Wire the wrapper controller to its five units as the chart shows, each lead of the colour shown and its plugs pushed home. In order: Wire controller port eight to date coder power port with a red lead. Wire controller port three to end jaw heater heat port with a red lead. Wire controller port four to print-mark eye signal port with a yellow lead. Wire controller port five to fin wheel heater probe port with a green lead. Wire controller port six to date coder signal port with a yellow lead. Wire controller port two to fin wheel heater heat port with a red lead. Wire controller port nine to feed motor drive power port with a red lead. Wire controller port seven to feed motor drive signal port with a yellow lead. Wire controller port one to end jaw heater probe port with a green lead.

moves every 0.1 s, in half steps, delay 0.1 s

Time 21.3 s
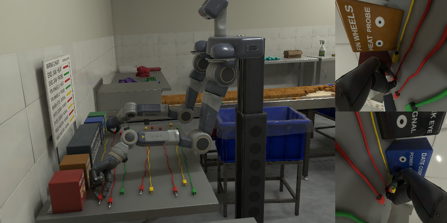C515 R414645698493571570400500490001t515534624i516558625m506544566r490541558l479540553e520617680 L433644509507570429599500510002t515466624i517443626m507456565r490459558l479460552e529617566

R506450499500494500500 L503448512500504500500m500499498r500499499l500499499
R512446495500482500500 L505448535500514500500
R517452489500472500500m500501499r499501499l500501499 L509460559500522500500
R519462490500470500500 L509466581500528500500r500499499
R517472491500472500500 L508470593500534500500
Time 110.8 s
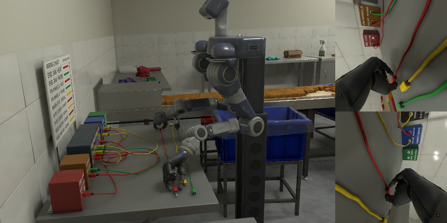C515 R483645707494571570400500491011t515528624i515565625m506543574r490540566l479540559e589609684 L501645518507571430599500510011t515472624i515434626m506457574r490460566l479460559e590611593

hold
Rt500504500i500497500 Lt500496500i500505500
Rt500505500i500496500 Lt500495500
Ri500496500 Lt499495500i500506500
Rt500504500i500496500 Lt500495500i501506500
Rt500504500i500496500 Lt500495500i501506500
Rt500499500i500497500 Lt500496499i500505499
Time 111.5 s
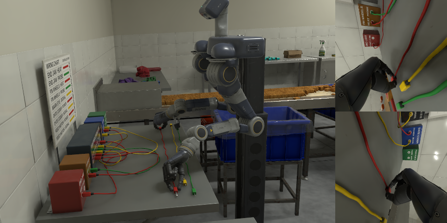C515 R483645707494571570400501491004t515533624i516561625m506543574r490540566l479540559e589609684 L501645518507571430599500510003t515467625i516440626m506457574r490460566l479460559e590611593

Rt501505498i501495498r500500499 Lt501491497i501510496m500500498r500499498l500500498
Rt501511496i502490496m500500497r500500497l500500498 Lt502485494i503515493m500500497r500500497
Rt501516495i502486495 Lt502484494i503515494m500500497r500500497l501500497
Rm500500497r500500497l500500497 Lt502483494i503516494m500500497r500500497
Rm500500497r500500497 Lm500500497r500500497l501499498
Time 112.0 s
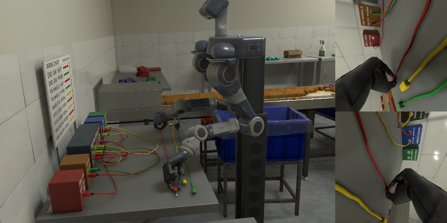C515 R483645707494571570400501491001t515535624i516559625m507543572r490540564l479540558e589609684 L501645518507571430599500510001t515465624i516442625m506457571r490460563l479460557e590611593

Rt502514495m500500497l501501498 Lm500500497r500500497l500500498
Rm500500497r500500497l501501498 Lm500500497r500500497l500500498
hold
R500496500m500500497r500500497l500500498 L500496500m500500497r500499497l500499498
R498474500 L498472502
R490450499500498500500m500500497r499501498l500500498 L491448507500504500500m500500497l500499498
